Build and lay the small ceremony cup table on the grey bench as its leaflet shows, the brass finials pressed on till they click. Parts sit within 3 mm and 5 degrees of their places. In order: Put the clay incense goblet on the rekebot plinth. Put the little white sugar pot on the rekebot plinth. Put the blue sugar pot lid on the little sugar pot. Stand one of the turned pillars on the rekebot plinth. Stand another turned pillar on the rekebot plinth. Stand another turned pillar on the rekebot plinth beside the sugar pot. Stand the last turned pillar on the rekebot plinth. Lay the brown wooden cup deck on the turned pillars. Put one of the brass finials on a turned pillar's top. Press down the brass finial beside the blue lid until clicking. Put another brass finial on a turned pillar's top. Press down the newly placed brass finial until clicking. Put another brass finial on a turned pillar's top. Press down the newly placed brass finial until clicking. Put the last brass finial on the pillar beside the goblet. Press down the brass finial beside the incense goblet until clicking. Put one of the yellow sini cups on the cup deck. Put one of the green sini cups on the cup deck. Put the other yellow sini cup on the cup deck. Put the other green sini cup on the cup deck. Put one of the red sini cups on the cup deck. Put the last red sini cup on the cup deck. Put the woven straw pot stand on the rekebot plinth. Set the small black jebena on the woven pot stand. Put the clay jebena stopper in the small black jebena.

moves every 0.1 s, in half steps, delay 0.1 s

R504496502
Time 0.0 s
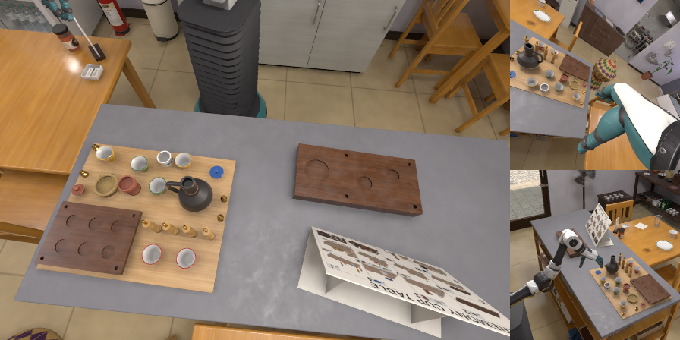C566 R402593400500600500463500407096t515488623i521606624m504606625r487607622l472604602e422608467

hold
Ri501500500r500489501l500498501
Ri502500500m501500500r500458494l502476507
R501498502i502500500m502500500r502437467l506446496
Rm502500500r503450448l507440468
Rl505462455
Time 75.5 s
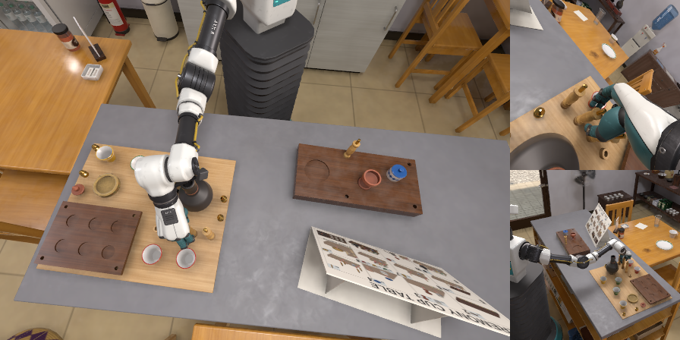C566 R459677280500600500524500403035t515522625i524572625m506572625r490540566l479539559e464638382

hold
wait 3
R501494507
hold
hold
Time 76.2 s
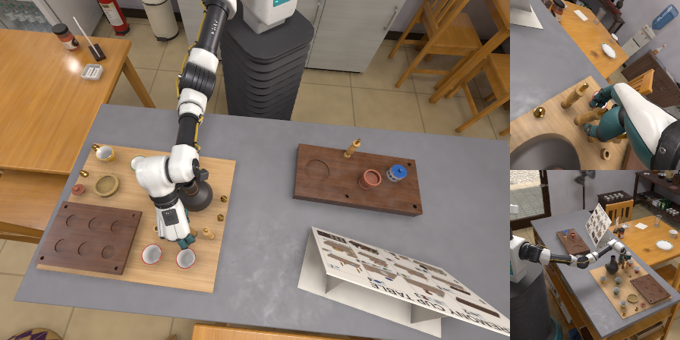C566 R459677280500600500524500403035t515522625i524572625m506572625r490540566l479539559e464638382

hold
Rt500506500i500495500m500495500
hold
Rt500506500i500495500m500495500
Rt500505500i500495500m500495500
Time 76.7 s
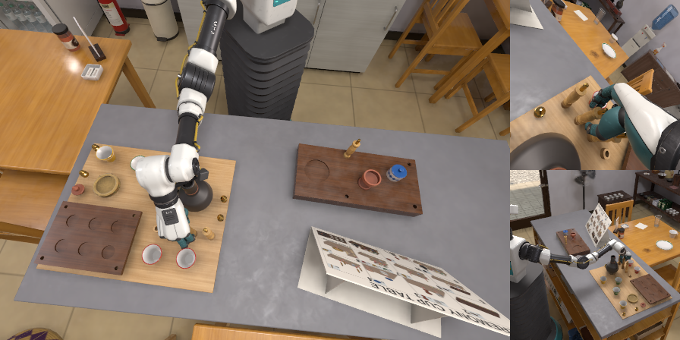C566 R459677280500600500524500403025t515527625i524567625m506567625r490540566l479539559e464638382

Rt500505500i500495500m500495500
Rt500505500i500495500m500495500
Rt500501500i500495500m500495500
Rt500506498i499497499m500497499
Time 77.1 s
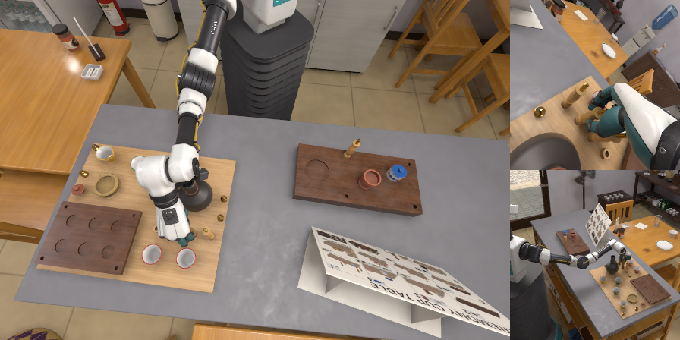C566 R459677280500600500524500403018t515530625i524563626m506563626r490540566l479539559e464638382

Rt502518494i498493497m500493496r500500498l500501498
Rt503528489i498489496m499489494r500500497
Rt503529488i498487495m499488494r500500497l501500497
Rm499487494r500500497l501501498
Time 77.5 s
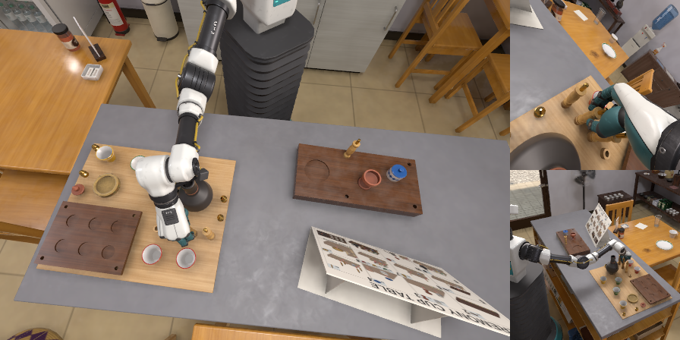C566 R459678280500600500524500403014t515533624i524562625m506562625r490540563l479540557e464638382

R501492504t503527489i497486495r500500497l501501498
R501474504r500500497l500500498
R506454508r500500497l500500498
R527446517
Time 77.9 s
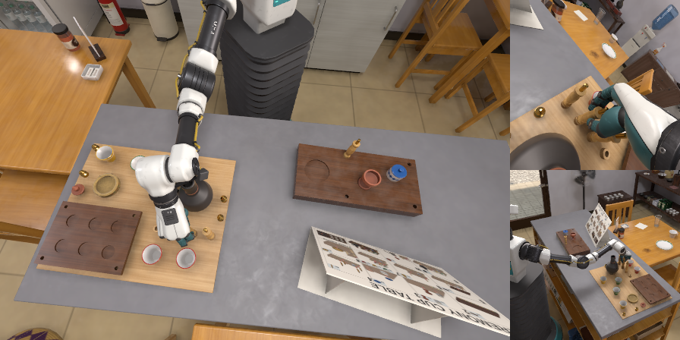C566 R459675280500600500524500403014t515533624i523562625m506562625r490540560l479540554e463637382

R554450531r500501497l500501498
R579454544
R591454550
R598456552r499501499l500501499
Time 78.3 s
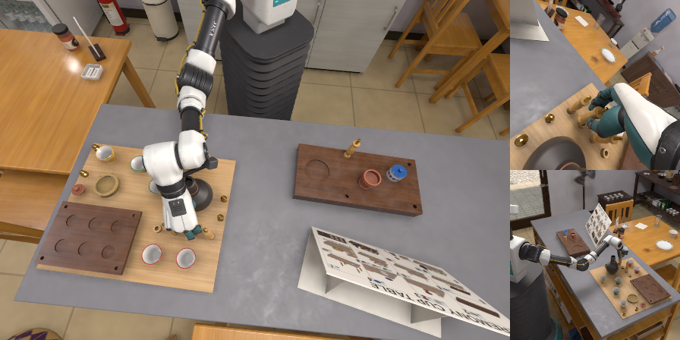C566 R470666286499600500524500403014t515533624i523562625m506562625r490541557l479541552e461644386

R600456551
R600456551
R600458551r500502499l500500499
R601460549
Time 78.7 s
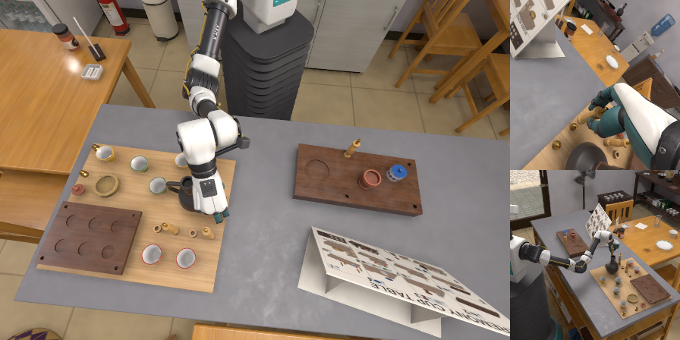C566 R489658295500600500524500403014t515533624i523562625m506562625r490542556l478542551e468649387

R603464545
R607468540
R610472537
R612478533
